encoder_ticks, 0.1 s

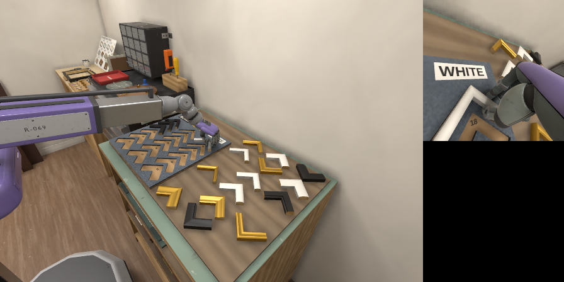R joints 2 82 186 -28 -55 48, 804 -92 39, -1 -2 -100, 77 -64 1, 9, tips 15 34 123, 22 58 122, 4 58 124, -8 31 79, -18 32 71. Torso joints 693. Base. Camera 327 -710 590, 51 65 -57, 79 -61 1
2076,2981,186,1728,1427,2595,9,15,34,123,22,58,122,4,58,124,-8,31,79,-18,32,71,693,0,0,2048

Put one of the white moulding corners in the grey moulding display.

2076,2979,186,1728,1429,2596,8,15,35,123,21,60,122,4,59,124,-8,31,78,-18,32,71,693,0,0,2048
